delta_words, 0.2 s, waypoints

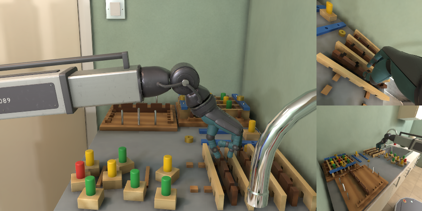R 173 342 706, 0 100 1, 100 0 -1, 3, tips 15 32 122, 16 64 122, 6 36 87, -9 31 78, -19 32 70. Base. Camera 1338, 0 29 96, 100 -1 0

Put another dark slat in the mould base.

R away 1 tipaway 0 close 1t500500500i500500500m501501500r500500499l500500500 B504490500
